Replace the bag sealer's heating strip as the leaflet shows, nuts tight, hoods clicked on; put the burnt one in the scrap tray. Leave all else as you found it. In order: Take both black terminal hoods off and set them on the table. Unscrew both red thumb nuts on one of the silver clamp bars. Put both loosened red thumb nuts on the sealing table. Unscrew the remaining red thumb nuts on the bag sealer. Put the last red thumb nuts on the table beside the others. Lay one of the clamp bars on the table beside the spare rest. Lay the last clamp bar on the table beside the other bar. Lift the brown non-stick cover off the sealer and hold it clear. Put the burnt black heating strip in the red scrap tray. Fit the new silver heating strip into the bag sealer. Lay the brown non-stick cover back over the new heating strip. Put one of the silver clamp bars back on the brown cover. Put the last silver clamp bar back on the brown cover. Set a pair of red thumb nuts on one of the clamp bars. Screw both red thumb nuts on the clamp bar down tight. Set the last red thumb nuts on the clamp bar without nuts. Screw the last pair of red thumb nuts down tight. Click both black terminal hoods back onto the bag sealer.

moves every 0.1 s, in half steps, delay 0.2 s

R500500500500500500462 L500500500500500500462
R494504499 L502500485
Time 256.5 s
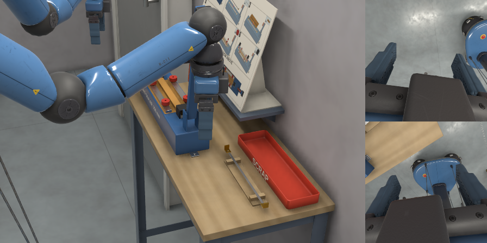C532 R513676533500600500496500400094e443639500 L434698701500600500496500400094e407651626

R486510497 L506500462
R481514494 L512502435
R479516493 L516504412
R474520492 L518506400
R466526492 L519506398
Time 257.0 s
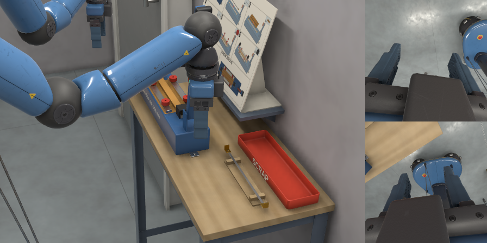C532 R510678532500600500496500400056e441641499 L436699690500600500496500400074e406655620

R461530492 L518506395
R459530491 L518506395
R458528490 L519506398
R457528491 L519506398
R457528491 L518506395
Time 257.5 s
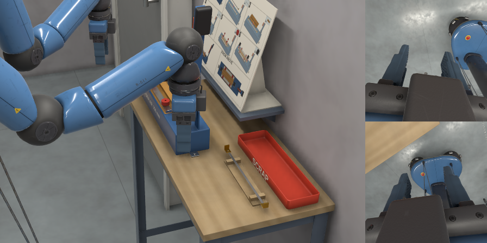C532 R500686530500600500496500400056e432649496 L442700662500600501496501400056e401663599

R458526490 L518506395
R456526489 L520506396
R456524489 L520506396
R455524490 L520508396
R453524489 L519508398
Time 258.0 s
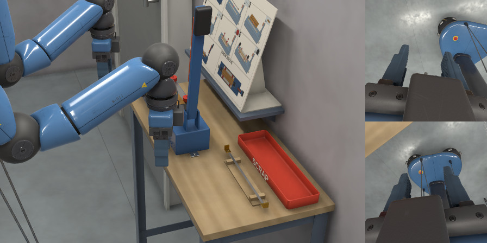C532 R488693527500600500496500400056e421656491 L447702633500600501496501400056e392666582

R453522489 L519506398
R453520489 L520506396
R453520489 L521506395
R453520489 L521506395
R453518489 L520506396
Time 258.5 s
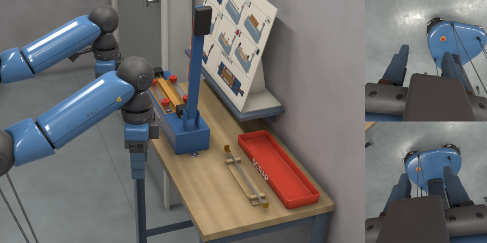C532 R475699524500600500496500400056e410661486 L452704605500600501496501400056e381665577

R454516488 L520506396
R454516488 L520508396
R453516489 L520506396
R459512491 L522506397
R472508493 L522506397
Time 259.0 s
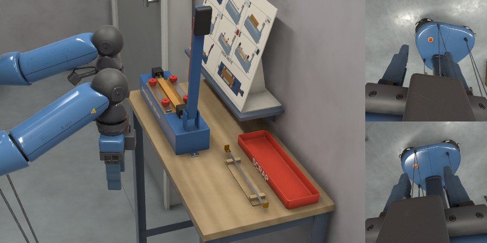C532 R463704521500600500496500400056e398664480 L457705577500600501496501400056e379665580

R478508494 L518506411
R480506495 L515504433
R483504497 L511502460
L504500484
hold
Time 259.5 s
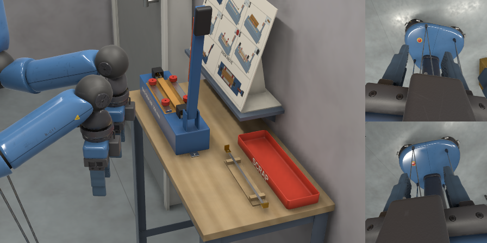C532 R455706519500600500496500400056e391665476 L462707554500600501496501400056e388666581

hold
hold
hold
hold
B503503505
B509509513
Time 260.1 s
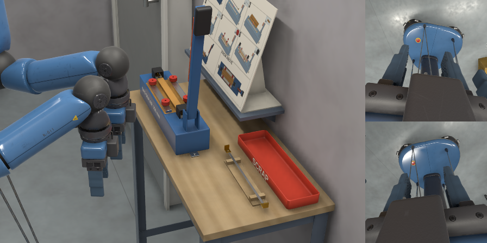C532 R455707519500600500496500400056e390665476 L462707553500600500496500400056e389666580

B515515521
B520521529
B525526536
B529530542
B531534546
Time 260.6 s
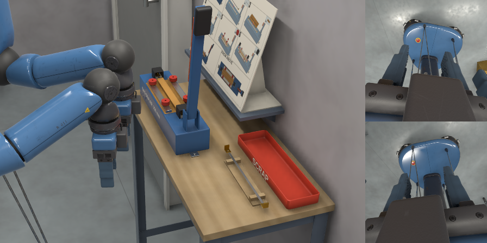C532 R460706529500600500502500400056e399665483 L466706564500600500502500400056e392666587

B534537551
B536539554
B536539555
B536539554
B535538553
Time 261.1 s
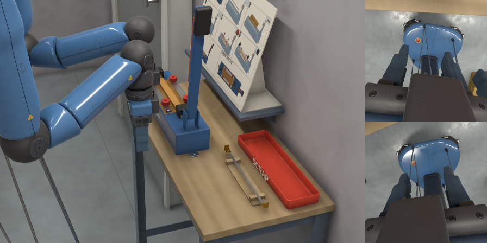C532 R476706566500600500520500402056e424665508 L475706601500600500520500402056e398666610

B534536550
B531533546
B527529541
B523525535
B519520528
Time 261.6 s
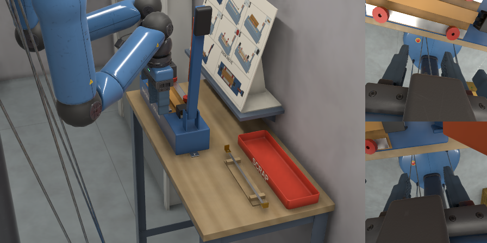C532 R486707608500600500539500408056e445665540 L478707642500600500539500408056e400666635

B514514520
B508507511
hold
hold
hold
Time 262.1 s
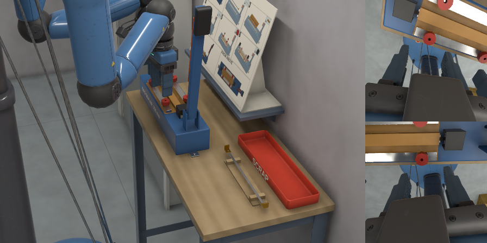C532 R487707628500600499548500412056e453665557 L476707661500600499548500412056e399666647

hold
hold
hold
hold
hold
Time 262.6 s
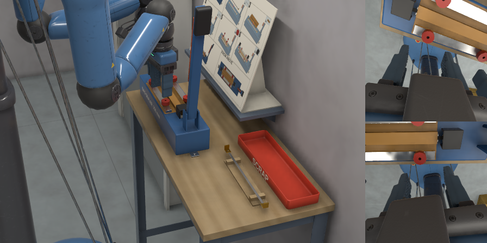C532 R486706627500600500548500412056e453665557 L475706660500600500548500412056e399666647

hold
hold
R504500498500516500488 L501500505500516500488
R509502496500534500500 L505502512500534500500
R516504493500550500500 L508504518500550500500
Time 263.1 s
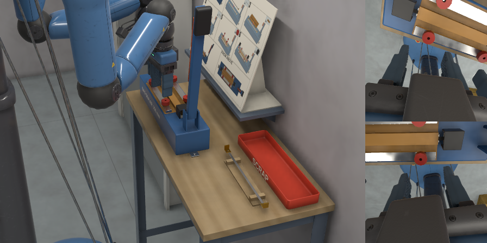C532 R487707627500600500548500412056e453665557 L476707660500600500548500412056e399666647

R519506490500564500500 L509506521500564500500
R522506490500572500500 L508506523500572500500
R520506489500572500500 L508506523500572500500
R520506489500572500500 L509506524500572500500
R520506489500572500500 L509504524500572500500
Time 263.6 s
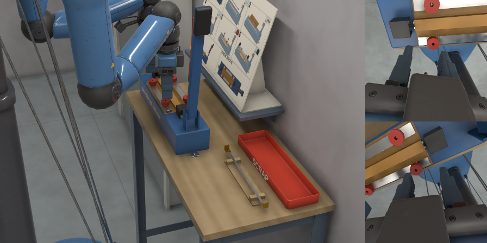C532 R491708625500600500499500400044e453665557 L477708665500600500499500400044e401666647

R522504490500574500500 L509504524501574498500
R522504490498574499500 L509506524501574498500
R522506490498572499500 L509506524500572500500
R520506489500570500500 L509506524502572501500
R518504489501566498500 L509504521502566501500
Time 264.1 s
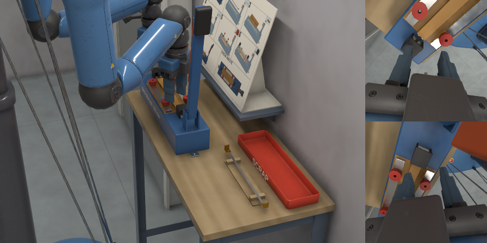C532 R497709622500600500435500424044e454665557 L480709672500600499435500424044e405665649

R515506490501556498500 L506506517500556500500
R510520494500532500500 L503520511501532498500
R503534499500510500500 L501534503501510498500
R500536500 L498536499500502500500
R498532499500500500471 L500530500500500500471
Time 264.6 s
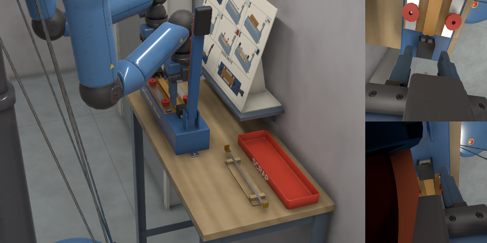C532 R501711620500600500406500467044e454665556 L482711677500600500406500466044e408665650

R500518500 L500518500
R500506500
hold
hold
hold
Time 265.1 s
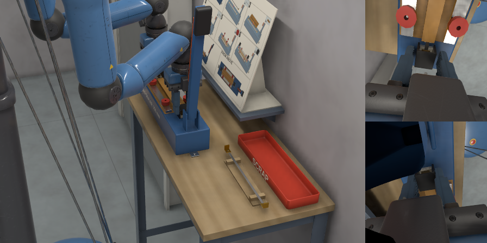C532 R501719620500600500405500469029e454665556 L482719677500600500405500468033e407665650

hold
hold
R498482499 L500482500
R498466499 L500466500
R500456500 L498458499
R497458501500496500500 L498458496500496500500
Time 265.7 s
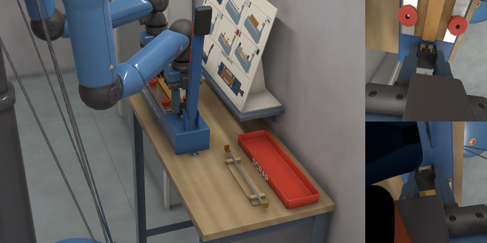C532 R501716620500600500405500469029e453665556 L482716677500600500405500468029e407665650

R490474501500476500500 L494474490500476500500
R481494501500452500500 L488494481499454502500
R473502499500436500500 L483502474499438502500
R471502498500430500500 L481502469500430500500
R469502498500428500500 L478502467500426500500
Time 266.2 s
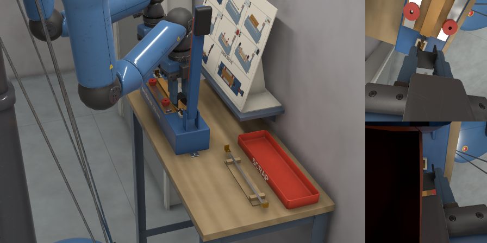C532 R498710620500600500416500446029e453665556 L480710674500600500416500446029e406665649

R469502498500426500500 L478502469500426500500
R470502499500426500500 L478502469500426500500
R470502499499426502500 L481502469498426499500
R470502499499426502500 L481504469498426499500
R470502499500428500500 L480504470500426500500
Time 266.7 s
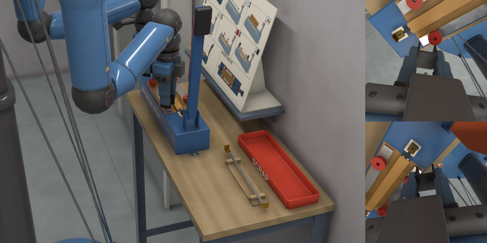C532 R490711619500600500471500404029e450666552 L474710665500600500470500404029e399666647

R471502498500434500500 L482502471500432500500
R476506498500444500500 L484504475500444500500
R487528499502466501500 L492526486500466500500
R496552500 L498552496
R500570500 L500572500
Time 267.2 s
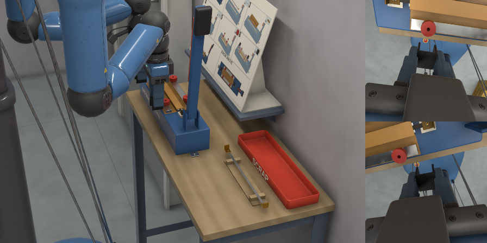C532 R483712619500600500530500405029e449665548 L470712658500600501530501405029e392665646

R502580501 L499580502
R500574500 L500572500
R500560500 L500558500
R498540499 L500542500
R498526499500500500511 L498526499498500499511
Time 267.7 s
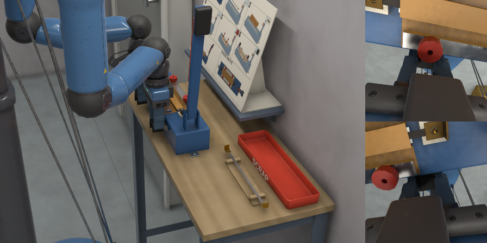C532 R483732619500600500532500405029e448665547 L470731658500600500532500405029e391665646

R500512500 L498512499
R502502501 L500504500500500500500
R500500500
L500498500
hold
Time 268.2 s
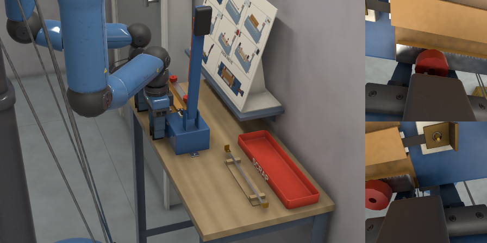C532 R483737619500600500532500405040e449665548 L470737658500600500532500405040e392665646

hold
hold
R500480500 L500482500
R500458500 L500458500
R500436500 L500434500
R500420500 L500420500
